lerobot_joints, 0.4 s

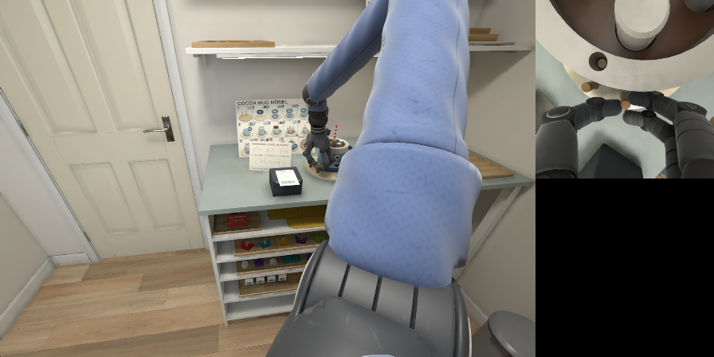R joints -5 130 -49 95 -38 27 -68, 366 -992 50, -6 -15 -99, -95 30 1, 3, tips 0 -15 158, 15 13 160, -15 8 159. Torso joints 623. Base. Head -60 32. Camera 98 -87 561, 43 -73 -53, -86 -51 0
{"j1.pos": -4.5, "j2.pos": 129.8, "j3.pos": -49.1, "j4.pos": 95.0, "j5.pos": -37.6, "j6.pos": 26.9, "j7.pos": -67.7, "grip.pos": 2, "thumb_x.pos": 0.0, "thumb_y.pos": -14.8, "thumb_z.pos": 158.3, "index_x.pos": 15.2, "index_y.pos": 12.8, "index_z.pos": 160.4, "middle_x.pos": -15.2, "middle_y.pos": 8.2, "middle_z.pos": 158.8, "t1.pos": 623.2, "forward.pos": 0.0, "left.pos": 0.0, "turn_left.pos": 0.0, "pan.pos": -59.6, "tilt.pos": 31.7}

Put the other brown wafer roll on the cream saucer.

{"j1.pos": -4.5, "j2.pos": 129.6, "j3.pos": -49.2, "j4.pos": 95.1, "j5.pos": -37.5, "j6.pos": 26.6, "j7.pos": -67.7, "grip.pos": 0, "thumb_x.pos": 0.0, "thumb_y.pos": -11.6, "thumb_z.pos": 156.6, "index_x.pos": 15.2, "index_y.pos": 6.5, "index_z.pos": 157.0, "middle_x.pos": -15.2, "middle_y.pos": 8.5, "middle_z.pos": 158.5, "t1.pos": 623.1, "forward.pos": 0.0, "left.pos": 0.0, "turn_left.pos": 0.0, "pan.pos": -59.6, "tilt.pos": 31.7}
